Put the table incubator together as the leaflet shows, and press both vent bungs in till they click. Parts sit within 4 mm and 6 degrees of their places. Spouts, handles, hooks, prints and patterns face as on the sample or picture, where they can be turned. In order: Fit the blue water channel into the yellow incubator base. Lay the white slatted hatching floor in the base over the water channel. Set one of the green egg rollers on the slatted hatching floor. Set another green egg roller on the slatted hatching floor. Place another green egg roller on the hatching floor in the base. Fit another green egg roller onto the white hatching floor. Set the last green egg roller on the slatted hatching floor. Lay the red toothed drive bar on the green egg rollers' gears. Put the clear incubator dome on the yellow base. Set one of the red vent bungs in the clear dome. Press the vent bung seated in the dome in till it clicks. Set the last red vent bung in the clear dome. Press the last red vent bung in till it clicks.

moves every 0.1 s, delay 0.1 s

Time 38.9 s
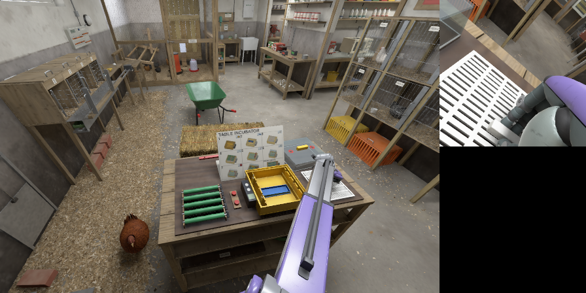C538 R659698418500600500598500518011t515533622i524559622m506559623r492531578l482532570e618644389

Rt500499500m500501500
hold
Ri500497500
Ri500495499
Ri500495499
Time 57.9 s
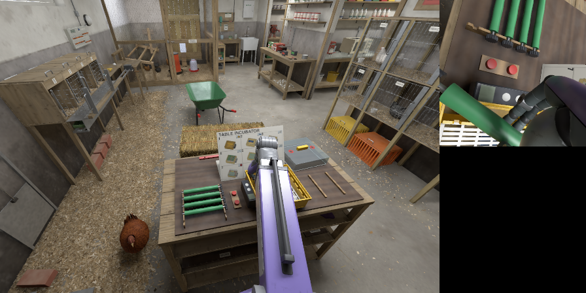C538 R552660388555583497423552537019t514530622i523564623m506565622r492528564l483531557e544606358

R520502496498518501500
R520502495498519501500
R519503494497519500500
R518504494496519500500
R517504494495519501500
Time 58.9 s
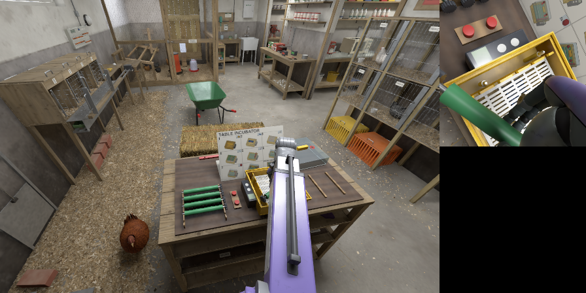C538 R571665382534580452461559571019t514530622i523564623m506565622r492528564l483531557e562610365

R519513503494518501500
R518517503495516500500
R515520502497514500500
R510518501498509500500
R505515501499504500500
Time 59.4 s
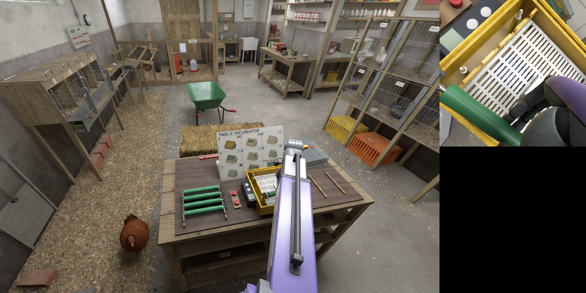C538 R580673383515575435483566573019t514530622i523564623m506565622r492528564l483531557e573617372

R502509500
hold
hold
Rt503519494m500491497
hold
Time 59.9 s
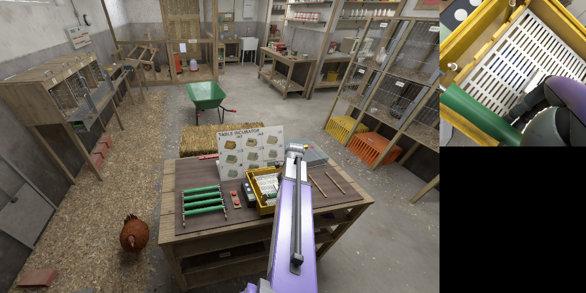C538 R582677383513574434486567573019t514530622i523564623m506565622r492528564l483531557e574621373

hold
hold
R499499500
hold
hold
hold
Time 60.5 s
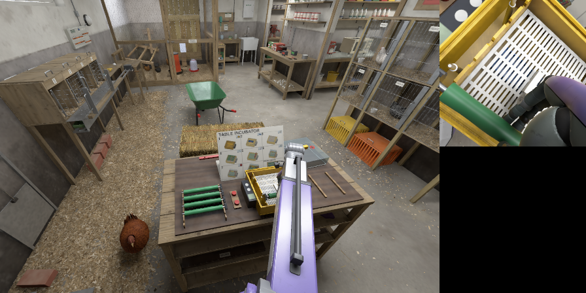C538 R581677383513574434486567573019t514531622i523564623m506565623r492528564l483531557e574621373

R499503499500502499500
R499507499
R499514499501501499500
R500518500
R500518500500501500500
R500516500
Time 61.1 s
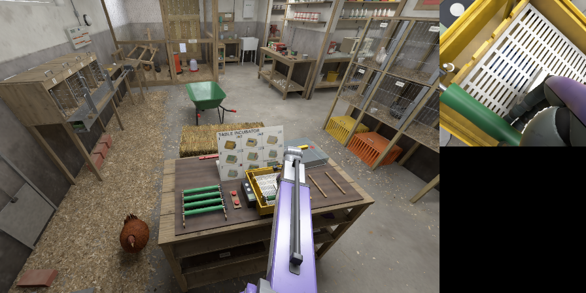C538 R581683383512575434488567574019t514531622i523564623m506565623r492528564l483531557e573625372

R500511499
R500508499
R500504499
hold
hold
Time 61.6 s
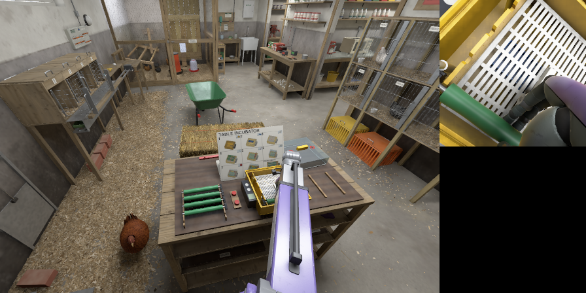C538 R581688383512574434488567573019t514530622i523564623m506565623r492528564l483531557e574630373

R500499500t502510497i500495499m500496499r500500499
Rt500501500i500501500m500501500r500500501
Rt500499500r499500500
R500499499r500500499
Rt500500499i500501500m500501500r500500499
R500498500t500499500
R499495502503500500500t500498500i500502500m500502500
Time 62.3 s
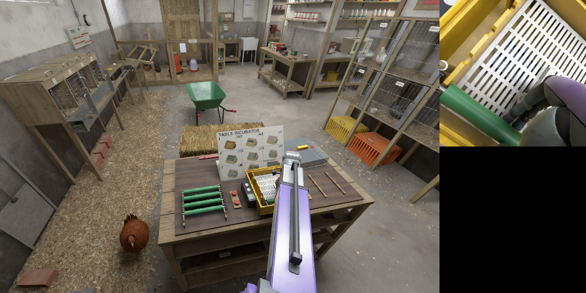C538 R581688383512574434488567573023t514528622i523566623m506566623r492528565l483531557e574630373

R499492504505500501500
R499489504508500501500t500498500r500500503l500500502
R499487503509500502500t501499500r500499505l500500509
R499485501507499502500t501500500r499502508l500500506
R499483500504498501500r499501506l500500506
